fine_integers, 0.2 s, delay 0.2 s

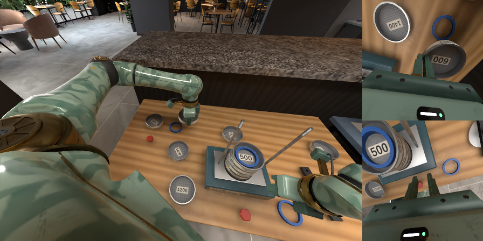R 410 -114 168, 24 11 -97, 42 -91 0, 24. L 486 277 120, 1 0 -100, 79 61 0, 4. Base. Camera 159 51 575, 51 43 -74, 64 -77 0
40989,-11403,16782,-29902,-6586,-3943,2397,48622,27748,11984,13874,28105,-6,446,0,0,0

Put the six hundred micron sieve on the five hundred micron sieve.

43782,-18863,11027,-30224,-5649,-4009,2397,41991,20306,14784,13345,28389,-83,0,1,13,1
